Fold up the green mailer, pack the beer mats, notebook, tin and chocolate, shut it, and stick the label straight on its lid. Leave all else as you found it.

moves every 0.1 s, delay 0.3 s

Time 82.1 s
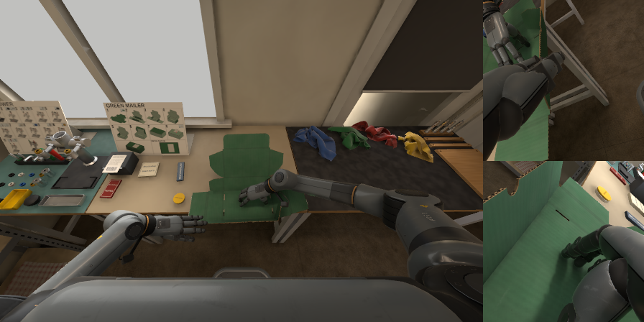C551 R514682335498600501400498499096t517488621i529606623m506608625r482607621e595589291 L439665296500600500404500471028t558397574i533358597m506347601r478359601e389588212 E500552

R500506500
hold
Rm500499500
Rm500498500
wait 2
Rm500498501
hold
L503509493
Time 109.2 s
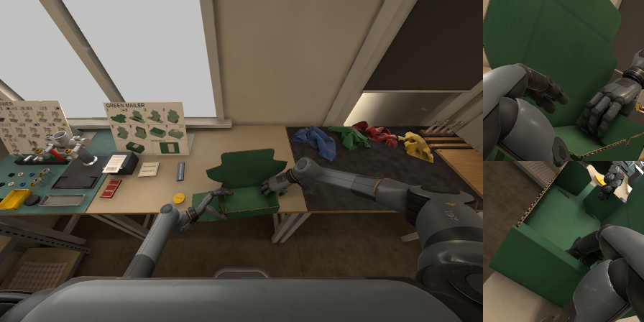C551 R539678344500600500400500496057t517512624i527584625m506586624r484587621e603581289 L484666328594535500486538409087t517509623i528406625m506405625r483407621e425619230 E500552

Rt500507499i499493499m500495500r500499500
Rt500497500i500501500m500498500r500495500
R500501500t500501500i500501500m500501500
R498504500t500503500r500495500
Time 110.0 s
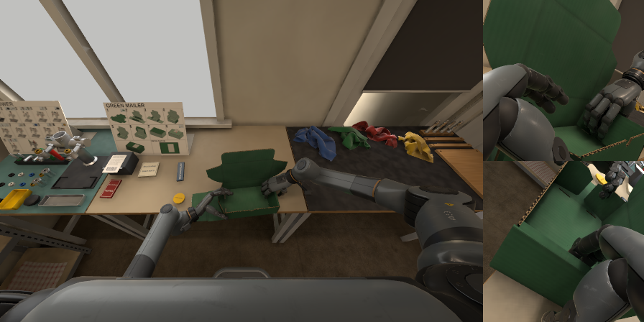C551 R538679344500600500400500496045t517520623i527580625m506582625r484582621e602582289 L484666328594535500486538409087t517509623i528406625m506405625r483407621e425619230 E500552

Rt500503500
hold
Rt500502500
Rt500502500
Rt499502500
Rt499502500
Rt500502500
Rt500502500
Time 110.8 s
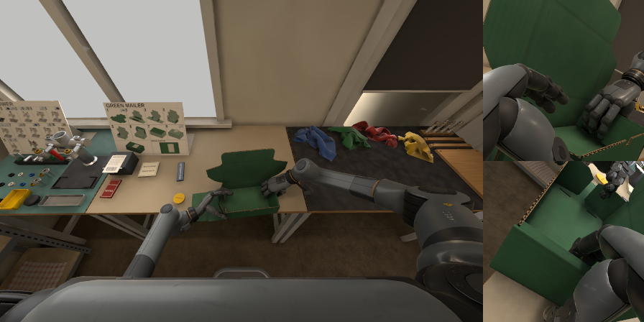C551 R538679344500600500400500496039t517526623i527580625m506583625r484583621e602582289 L484666328594535500485538409087t517509623i528406625m506405625r483407621e425619230 E500552

Rt500502500
Rt500502500
Rt500502500
Rt500502500
hold
Rt500498500i500499500
Rt501509497i499493499m500496499r500498500
Rt503523492i499485498m500492499r500496500
Rt504535484i498477496m500488498r500494499
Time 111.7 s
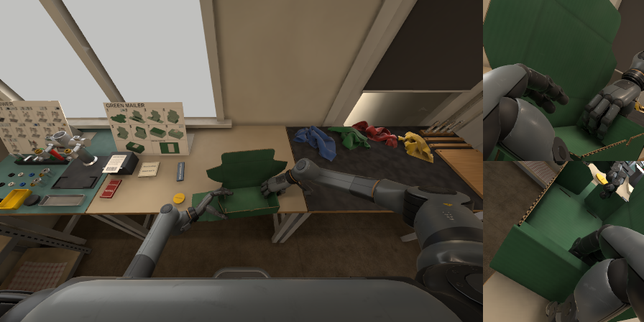C551 R538679344500600500400500496036t517529623i527580625m506583625r484583621e602582289 L484666328594535500485538409087t517509623i528406625m506405625r483407621e425619230 E500552

Rt503527487m500491498r500494499
Rt503523488i499484495m500490498r500494499
Rt504520490i499485495m500493499r500495500
Rt504521490i499484495m500494499r500495500
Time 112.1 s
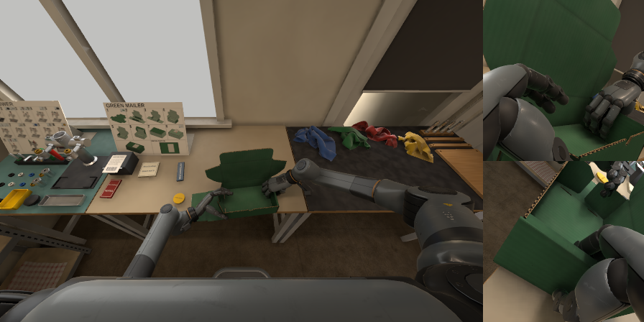C551 R539679344501600500400501496006t517547618i525566623m506571623r485577620e602582289 L483666328594535500485538409087t517510623i528406625m506405625r483407621e425619230 E500552

Rt504522489i499484495m500494499r500496500
Rt504523487i499483494m500493498r500496500
Rt505524487i499482494r500496499
Rm500492498r500496499
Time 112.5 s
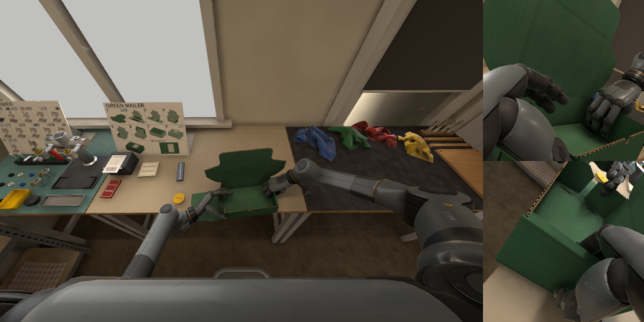C551 R539679344500600500400500496004t517547619i525566623m506568623r485571620e602582289 L483666328594535499485538409087t517510623i528406625m506405625r483407621e425619230 E500552

Rr500496499
hold
L500503499t500504499i501493498m500493498r500496499
L499502497t500516493i502477491m500478492r498481495
L499501496t500525485i503471486m500468485r497469487
L499499496t500522485i503474484r497474488
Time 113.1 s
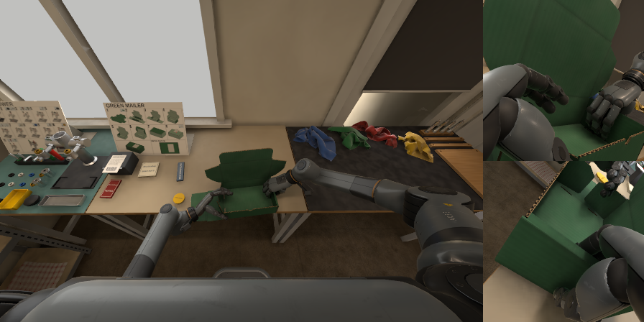C551 R539679344500600500400500496004t517546620i525565624m506568623r485570620e602582289 L484666328594535499485538409090t517510623i528405625m506404624r483407621e425619230 E500552

L499498497t500513490i502484489m500485491r498481489
L499497496i501492494m500493495r499489493
L489484492500501500500t500503496r499494496
L477467487501502502500r500498498
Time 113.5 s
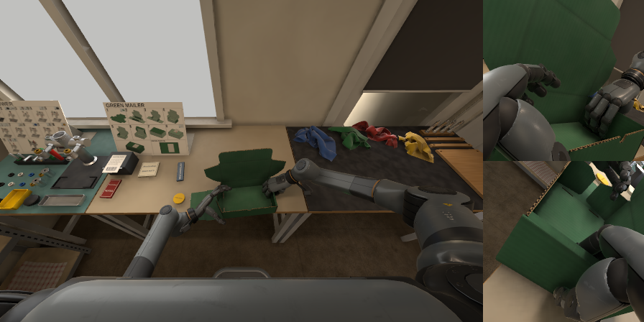C551 R538679343500600500400500496004t517547619i525566624m506568624r485570620e602582289 L484665326594534499486536408096t517531613i531375610m506373611r480377609e425618228 E500552

Rm500492496 L468461483504504509500
L464463482507508516500
L468472485509510521500
Rt504523487 L476483487509511523500e464476495
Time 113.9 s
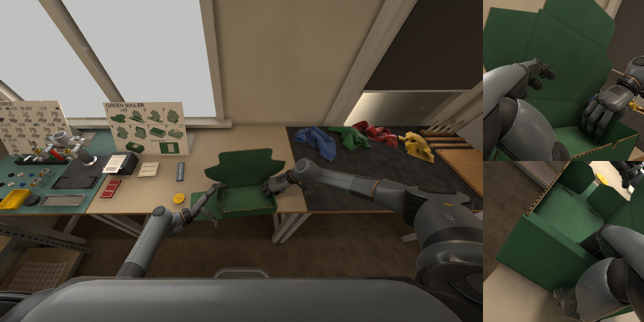C551 R538679343500600500400500496004t517547619i525566624m506568624r485570620e602582289 L477656322593538498483537409096t517537606i532370606m506369607r479369604e416613219 E500552

L482491489509512523500e468477499
L484495490510512524500
L485498489511512524500
L485498489511512524500
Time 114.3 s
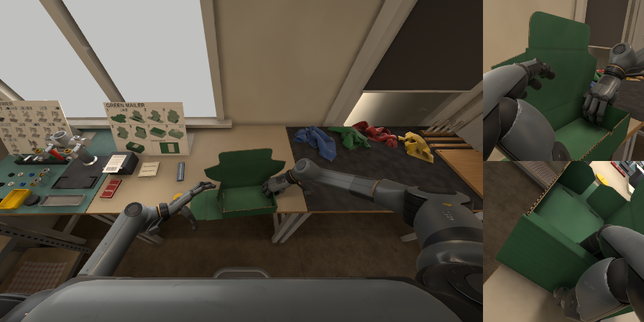C551 R538679344500600500400500496004t517547619i525566624m506568623r485570620e602582289 L463647315575566492457538418096t517537606i532370606m506368607r479369603e401602216 E500552

L485499489510512524500
L486499489510512524500
Rt505522488m500491496 L486499489510511525500
L486500488510511524500
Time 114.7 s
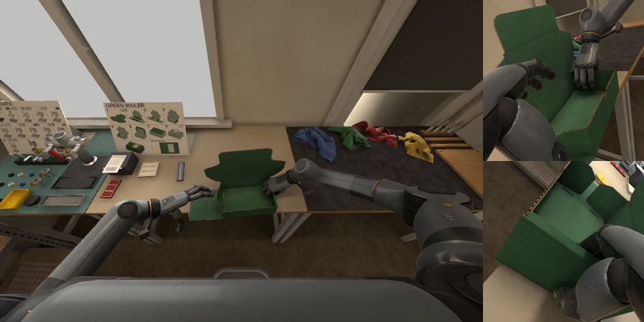C551 R538679344500600500400500496004t517547619i525566624m506568623r485570620e602582289 L455647310540592495428527436096t517537606i532370606m506368607r479369603e392593215 E500552

L491499492507508516500
hold
hold
L500501500
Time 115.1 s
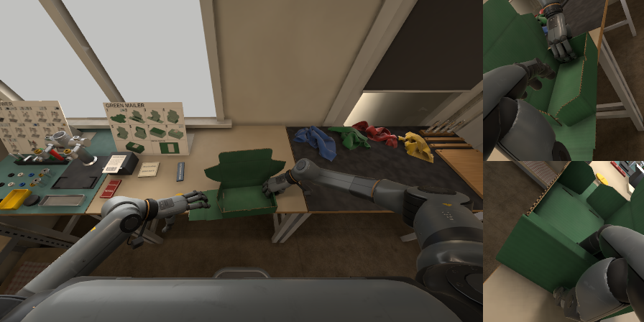C551 R538679344500600500400500496004t518547620i525566624m506568623r485570620e602582289 L448647306510599504414510450096t517537606i532370606m506368607r479369603e387586214 E500552

hold
Lt511493505i500499499
Lt540469511i501495497m500496501r500498500
Lt563431501i501493495m500490500r499494498
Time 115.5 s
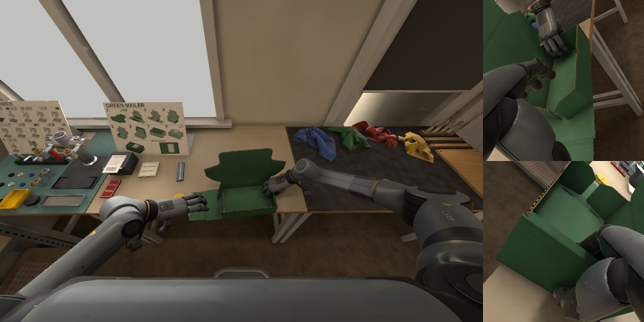C551 R538679343500600500400500496004t518547620i525566624m506568623r485570620e602582289 L448647306508600504413509451096t517537606i532370606m506368607r479369603e387586214 E500552

Lt553400478i501490492m500481494r499493498
Lt509394459i501494495m500484493r499490494
Lt479425465i500496497m500491496r499493496
Lt472462482i500498498
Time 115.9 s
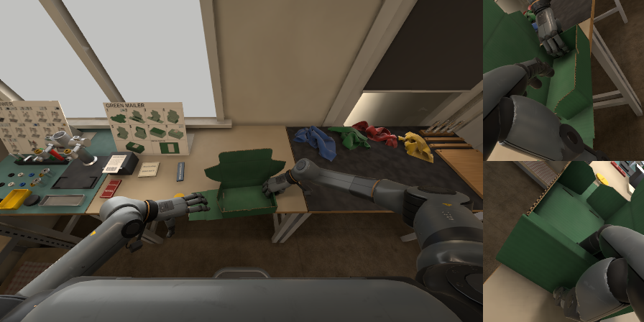C551 R538679344500600500400500496004t518547620i525566624m506568623r485570620e602582289 L448647306508600504413509451096t571492615i533364602m506360607r479364602e387586214 E500552

Lr500499499
L501500500500500501500t492495499
Rt504522489i499481493m500490496r500496499 L519501501497498504500
L543501503494497509500e516536526
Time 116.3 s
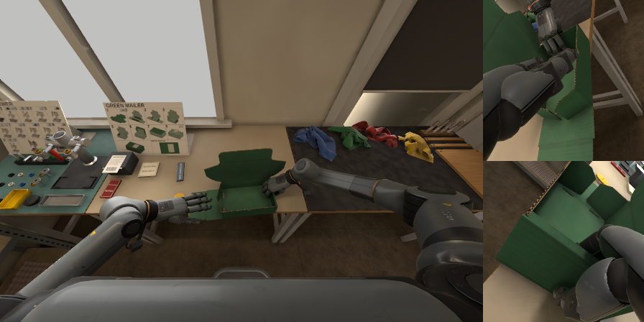C551 R538679344500600500400500496004t518547620i525566624m506568623r485570620e602582289 L448647306508600504413509451031t564400574i533358597m506347601r478356597e387586214 E500552

L555500506492496511500e526547538
L557498506492495512500m500500499
L557499505492495512500
L557500505492495511500
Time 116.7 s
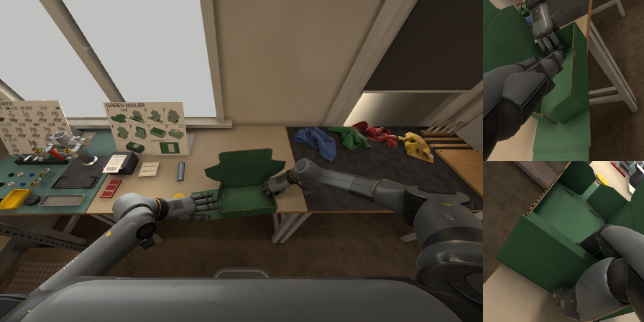C551 R539679344500600500400500496004t517547620i525566624m506568623r485569620e602582289 L463647307496600496415495447028t559397574i533358597m506347602r478356597e394599224 E500552

L556500505492495511500
L556500505492496511500
L557500505492496511500
L557500505493496511500
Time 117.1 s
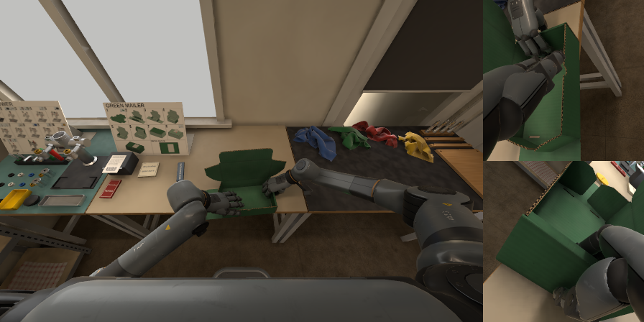C551 R538679344500600500400500496004t517547620i525566624m506567623r485569620e602582289 L484647308481597484422475443028t559397574i533358597m506347601r478356597e412615248 E500552

L552503504495497508500e542495545
Rm500489495 L545507503497498504500e523486546
L526506503e510488530
L508503501
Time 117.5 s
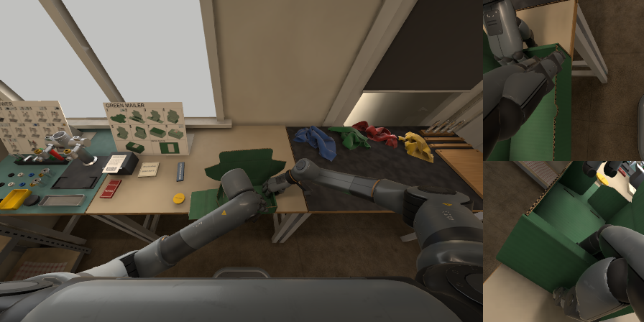C551 R538679343500600500400500496004t517547620i525566624m506567623r485569620e602582289 L508647310466590472431456442028t559397574i533358597m506347601r478356597e435617269 E500552

hold
L499500499500500499500
hold
L500500501
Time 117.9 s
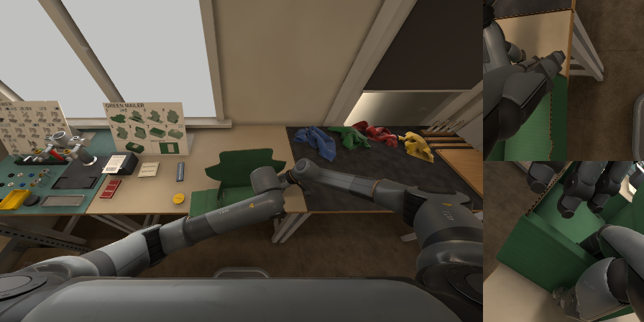C551 R538679343500600500400500496003t517547620i525566624m506567623r485569620e602582289 L517649311464588470433453443028t559397574i533358597m506347601r478356597e438614276 E500552

L500504501
L500510501e495498504
L500511501e493496507
L500507501e494496507
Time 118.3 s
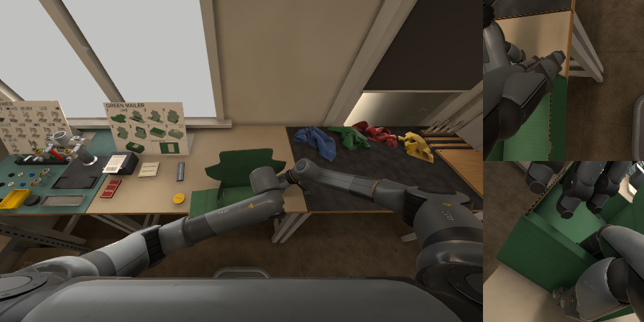C551 R538679344500600500400500496003t517547620i525566624m506567623r485569620e602582289 L517650311464588470433453443028t559397574i533358597m506347601r478356597e437614276 E500552

L500505500e496498503
L500505500e497499500
L499504500m500500501
L499502499499499500500
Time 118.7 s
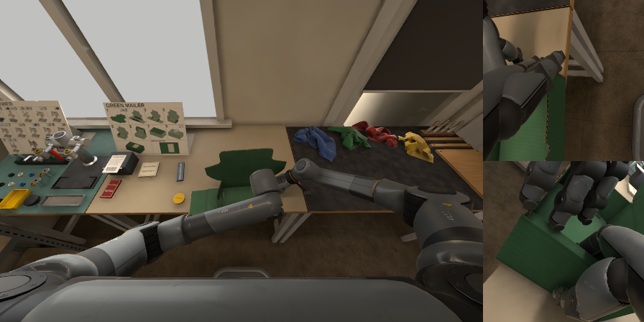C551 R538679344500600500400500496004t517546620i525566624m506567623r485569620e602582289 L518653311464588470433453443028t559397574i533358597m506347601r478356597e436612279 E500552

hold
hold
L497506500
L494510499
